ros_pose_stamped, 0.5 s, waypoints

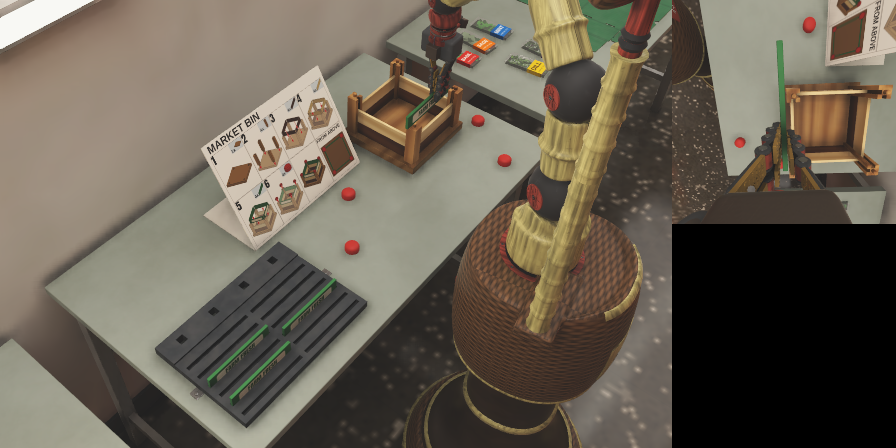R 452 -347 1065, 0 -3 -100, 99 -15 0, 7. Base. Camera -118 1140 2306, 34 -57 -75, -86 -50 0
pose: {position: {x: 0.4521, y: -0.3471, z: 1.0650}, orientation: {x: 0.759, y: 0.651, z: -0.010, w: 0.009}}
gripper: {position: 0.0068}
base: {forward: 0.0000, left: 0.0000, turn_left: 0.000}

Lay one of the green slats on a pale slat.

pose: {position: {x: 0.4625, y: -0.4317, z: 1.0423}, orientation: {x: 0.758, y: 0.651, z: -0.016, w: 0.015}}
gripper: {position: 0.0000}
